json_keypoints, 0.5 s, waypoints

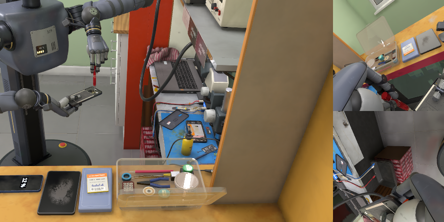R 395 -52 920, 8 99 16, 19 14 -97, 2, tips 15 37 124, 20 54 126, 3 53 126, -12 50 120, -27 49 109. L 409 16 1041, 15 -12 -98, -86 47 -19, 0, tips 13 -39 124, 24 -52 125, 6 -56 125, -11 -43 56, -22 -42 51. Camera 1371 -853 1711, -47 69 -55, 78 61 10
{"right": {"points": [385.7, -170.5, 901.7, 392.7, -53.8, 930.8, 396.7, -50.8, 909.9], "thumb": [14.6, 37.2, 124.2], "index": [19.8, 54.2, 125.7], "middle": [3.4, 53.4, 125.5], "ring": [-11.7, 50.4, 120.2], "little": [-26.8, 48.9, 109.2]}, "left": {"points": [390.7, 31.2, 1158.3, 400.0, 21.0, 1038.6, 417.2, 11.5, 1042.5], "thumb": [13.5, -39.2, 123.7], "index": [23.8, -52.0, 125.0], "middle": [5.9, -56.2, 125.1], "ring": [-10.5, -42.7, 56.1], "little": [-21.8, -41.6, 50.8]}}

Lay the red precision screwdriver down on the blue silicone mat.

{"right": {"points": [385.4, -169.9, 900.4, 392.3, -53.4, 930.0, 396.2, -50.4, 910.6], "thumb": [15.3, 64.6, 111.7], "index": [19.6, 33.2, 115.5], "middle": [3.7, 48.2, 123.5], "ring": [-11.2, 46.8, 118.6], "little": [-27.3, 48.8, 108.8]}, "left": {"points": [390.5, 31.4, 1160.2, 400.0, 21.1, 1040.6, 417.2, 11.7, 1044.5], "thumb": [11.2, -47.9, 120.8], "index": [23.5, -51.0, 124.5], "middle": [6.1, -47.0, 120.7], "ring": [-10.0, -43.1, 56.8], "little": [-21.2, -40.8, 51.4]}}
